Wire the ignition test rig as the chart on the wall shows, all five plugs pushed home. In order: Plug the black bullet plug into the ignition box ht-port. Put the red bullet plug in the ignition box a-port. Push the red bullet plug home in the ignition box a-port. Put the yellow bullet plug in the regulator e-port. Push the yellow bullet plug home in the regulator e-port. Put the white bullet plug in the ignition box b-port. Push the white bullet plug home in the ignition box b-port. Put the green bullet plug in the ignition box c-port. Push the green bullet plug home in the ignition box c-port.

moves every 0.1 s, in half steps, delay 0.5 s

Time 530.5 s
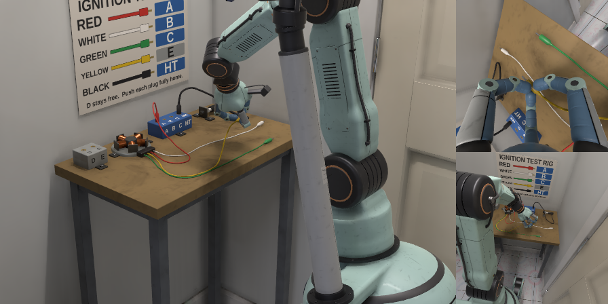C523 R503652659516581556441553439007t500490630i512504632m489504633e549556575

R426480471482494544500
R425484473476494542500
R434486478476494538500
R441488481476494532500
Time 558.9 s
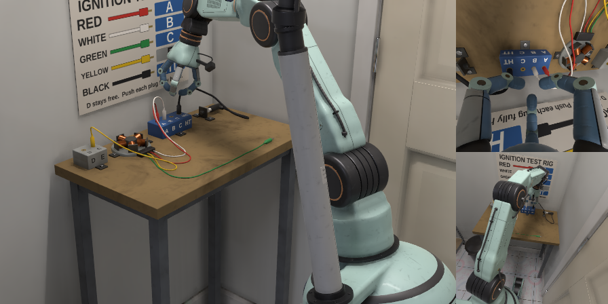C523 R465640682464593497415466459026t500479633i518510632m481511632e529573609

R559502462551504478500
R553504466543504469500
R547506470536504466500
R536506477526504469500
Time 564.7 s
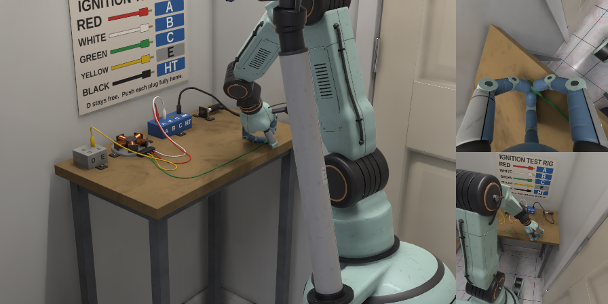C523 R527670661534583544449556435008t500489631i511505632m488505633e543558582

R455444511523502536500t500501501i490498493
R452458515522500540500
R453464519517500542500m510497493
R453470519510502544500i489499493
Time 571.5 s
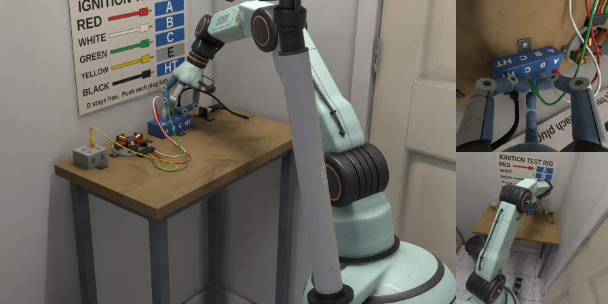C523 R459656686458590489413457475015t500487630i515508632m485507632e524582618

hold
hold
hold
Rt500505500i495498500m504498500
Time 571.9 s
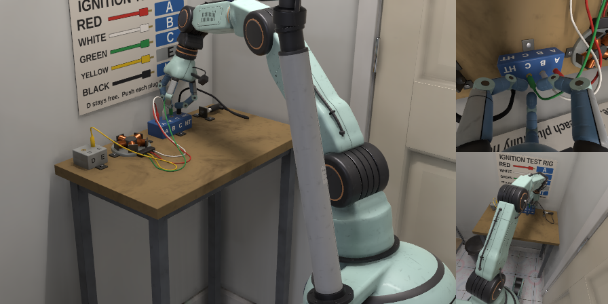C523 R459654686474596494407474474017t500484632i515508632m485508632e521584618

hold
Rt500505500i495497500m504498500
Rt500505500i495497499m504498500
Rt500504500i495497499m504498500
Rt500505500i495497500m504497500
Rt500501499i498499499m501499499
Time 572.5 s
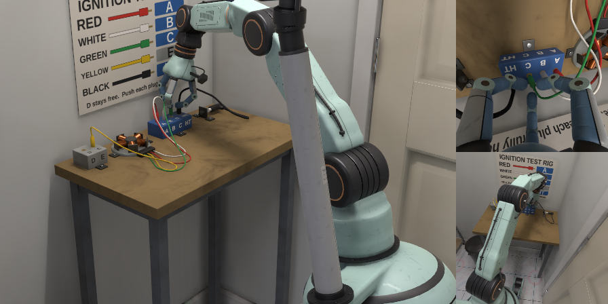C523 R459654686475597494407474474016t500484633i514508633m486508632e521584618

Rt500504497i494497496m505497496
Rt500507495i491495493m509495494
Rt500508495i490494492m510494493
hold
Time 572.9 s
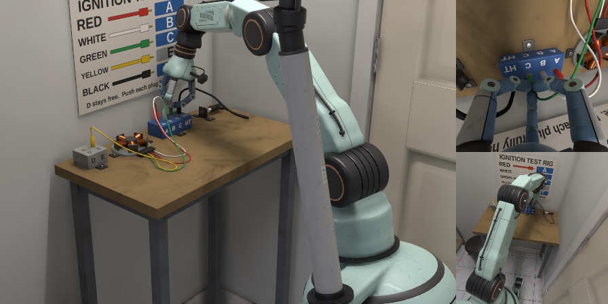C523 R459654686475596494407474474004t500491633i508505633m490506633e521584618

R500504500
Ri490494493
R497506501
R497510501
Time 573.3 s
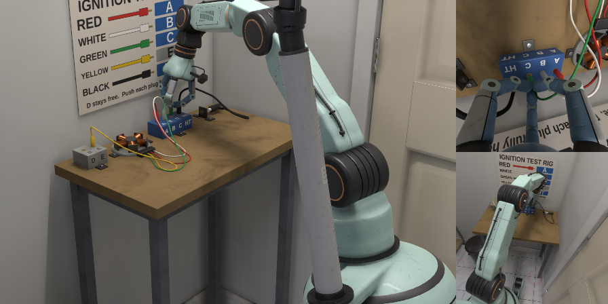C523 R459654686475597494407474474003t500491633i508505633m491505633e521584618

R500514500
R500520500
R497524501
R497528501t500506496i492495494m507495495
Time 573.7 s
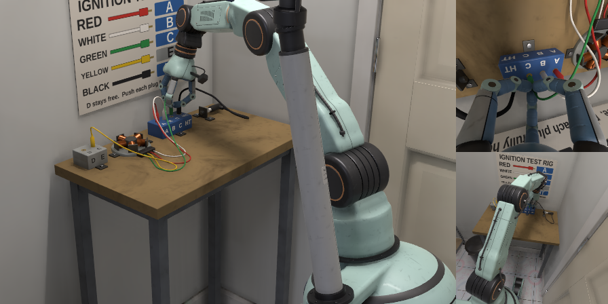C523 R459654686475596494407474474003t500491633i508505633m491505633e521584618

R497526501
R497528501t500505498i493496497m506496497
hold
hold
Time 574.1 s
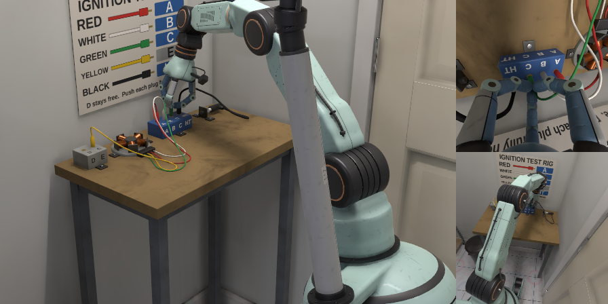C523 R459655686474596494407474474003t500491633i508505633m491505633e521584618

hold
hold
hold
R497514501t500502498i495496498m504497498
R500506500500500500500t500494500i503500500m497501500
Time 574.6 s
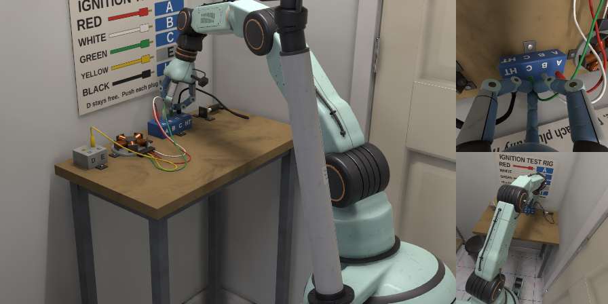C523 R459655686474596494407473474004t500492633i508506632m491506632e521584618

R500502500t500485501i511505500m490505500
Rt500483501i514507501m487507501
R500496500t500488500i512507501
R500492500
R502480501
R504470501
R515458505
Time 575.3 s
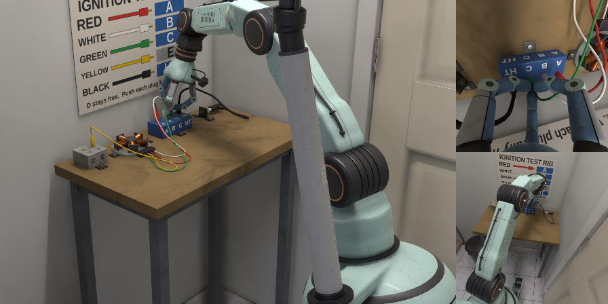C523 R459656686474596494407473474017t500482633i514508632m486509632e522583617

R529450508502500501500
R541438504509502503500
R548428498519504505500
R545436487530506507500
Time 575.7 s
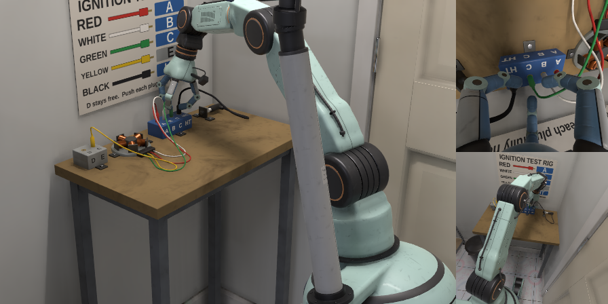C523 R459653686474596494407473474036t500474633i523513633m478513633e522582617

R541454476533506508500
R541464468533506508500
R543468464535506509500
R547472458536506507500
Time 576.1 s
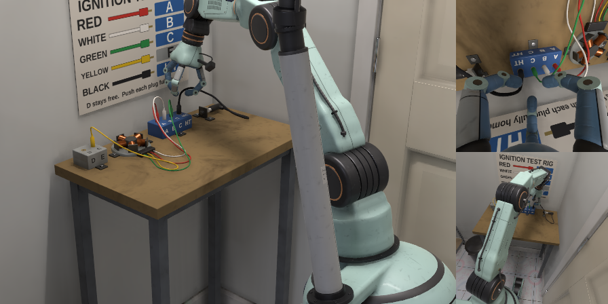C523 R466640687472596500407473474036t500474633i523513633m478513633e528575610

R551478453534504506500
R549484454532504505500
R546488455530504505500
R536492466520502503500
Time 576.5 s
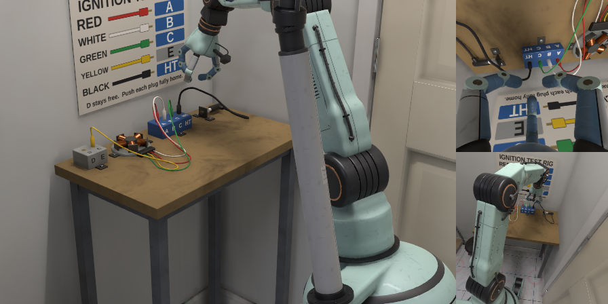C523 R475630683466591525408474471036t500474633i523513633m478513633e540561589

R525496477512500502500
R512500490506500500500
hold
hold
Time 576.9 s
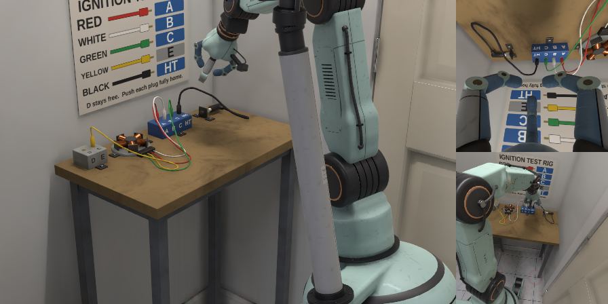C523 R485626675463581546408476468036t500474633i523513633m478513633e549556572

hold
hold
hold
hold
